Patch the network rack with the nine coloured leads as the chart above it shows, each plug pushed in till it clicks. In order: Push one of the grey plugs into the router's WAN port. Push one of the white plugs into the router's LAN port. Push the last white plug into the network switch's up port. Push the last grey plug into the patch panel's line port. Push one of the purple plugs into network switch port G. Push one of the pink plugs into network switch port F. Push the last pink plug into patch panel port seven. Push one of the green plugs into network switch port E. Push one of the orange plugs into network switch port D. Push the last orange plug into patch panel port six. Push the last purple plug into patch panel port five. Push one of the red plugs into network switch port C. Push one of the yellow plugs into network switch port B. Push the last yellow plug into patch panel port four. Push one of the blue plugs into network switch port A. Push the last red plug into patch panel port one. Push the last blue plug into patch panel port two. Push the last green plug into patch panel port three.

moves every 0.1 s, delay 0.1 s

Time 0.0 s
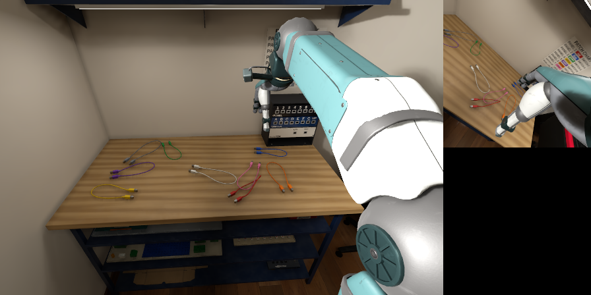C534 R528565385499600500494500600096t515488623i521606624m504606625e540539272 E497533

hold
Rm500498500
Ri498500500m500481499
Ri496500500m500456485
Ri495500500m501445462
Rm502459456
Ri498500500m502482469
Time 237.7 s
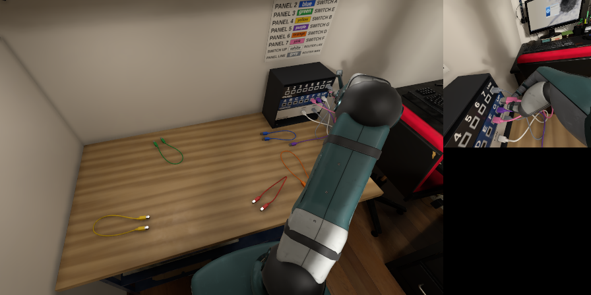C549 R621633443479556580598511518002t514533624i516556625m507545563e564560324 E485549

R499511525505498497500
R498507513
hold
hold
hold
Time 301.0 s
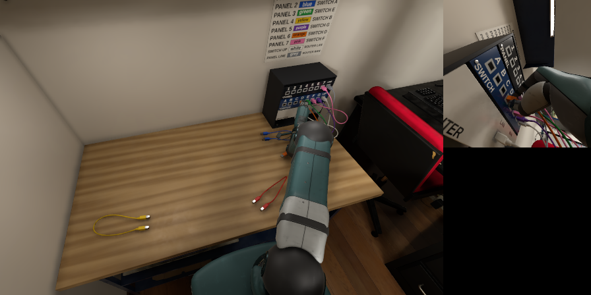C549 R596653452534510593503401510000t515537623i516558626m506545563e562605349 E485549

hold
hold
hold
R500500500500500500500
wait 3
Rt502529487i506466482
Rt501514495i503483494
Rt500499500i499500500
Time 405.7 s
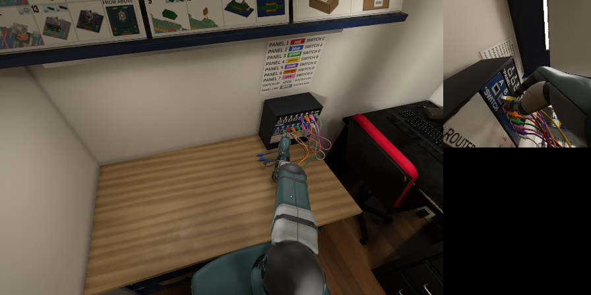C549 R584695446532503595498400504001t515535625i516556626m507545563e557649346 E485549

R495503501499499500500
R494503501
R494503502498499500500
R495503502498499501500
R496503501
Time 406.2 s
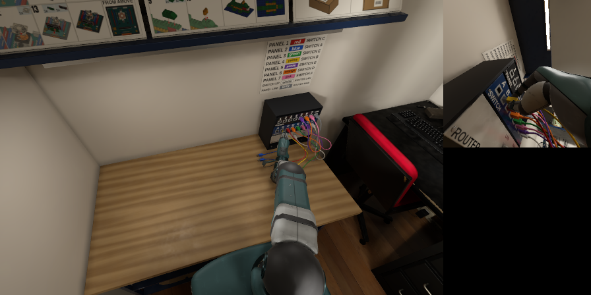C549 R582697446531505595498400506001t514535625i516557626m507545563e556648346 E485549

R497502502
hold
hold
hold
Rt503523491i504477490m500500501
R499501502t505534484i507467482
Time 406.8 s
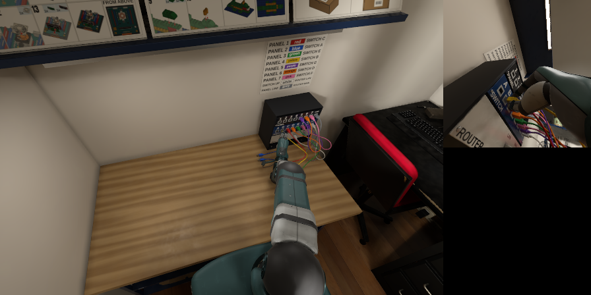C549 R582697446530505595499400506001t515535625i516557626m507545563e556648346 E485549

Rt505535483i507465481
Ri507465480m500500499
R498502503499500500500
R498502504
R498503506
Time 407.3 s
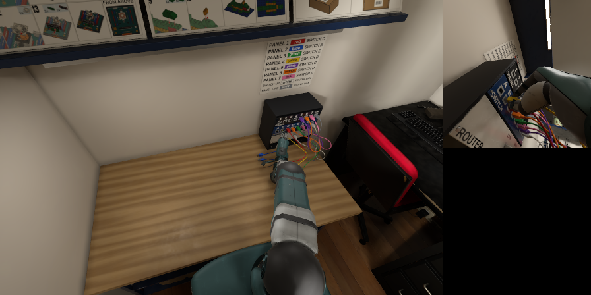C549 R582697446530506595499400506000t515536624i516556626m507545563e556648346 E485549

R497503507498499500500
R496503508
R496504509
R496504510
R496504509
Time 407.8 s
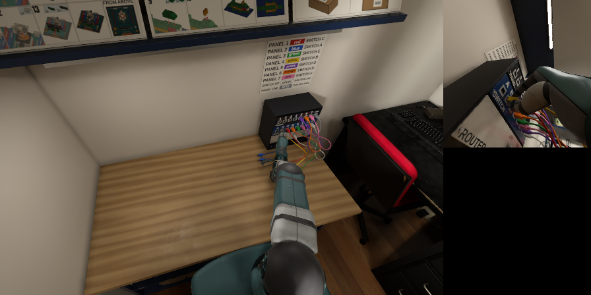C549 R581697448530506595499400507000t514537624i516557626m507545563e555650347 E485549

R495504508498499501500
R495504508
R497502505499500500500
R499501501500500499500
R499501501
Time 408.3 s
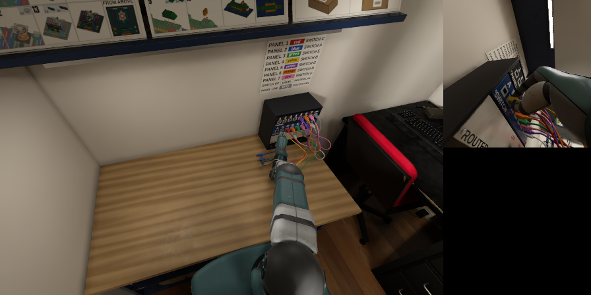C549 R581697449529507595499400507000t513537624i516557626m507545563e555650347 E485549

R499501501500500500500
hold
hold
R500500500
hold
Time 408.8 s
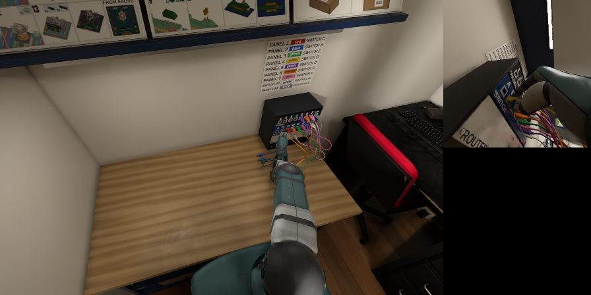C549 R581697448530506595499400506000t513537624i516557626m507545563e555650346 E485549

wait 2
Rt503522491i504478490
Rt500504499i500496499
Rt500498500i499502500
Rt500496500i499503500
Rt500493499i499507499m500500502
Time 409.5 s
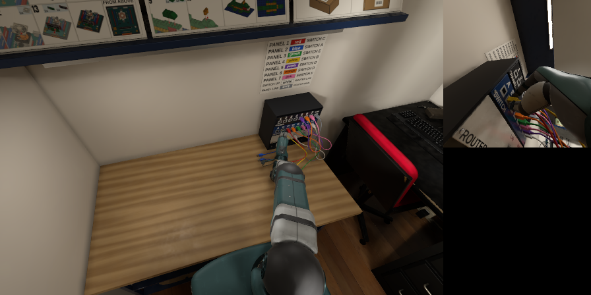C549 R581697448530506595499400507003t513534625i516559626m507545563e556649346 E485549

Rt501490500i499510499m500501504
Rt501494500i499508499m500499505
Ri500503500m500498507
R498500497t501501500m499498506
R494499489m499499505
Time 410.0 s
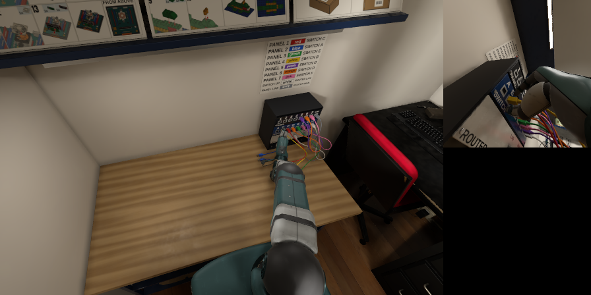C549 R581697448530506595499400507015t514526624i515568625m507544570e555649346 E485549

R488496479498499501500
R483490469494499502500m500500502
R480485462491499502500i500499500
R479483459490498503500
R479483461489498503500
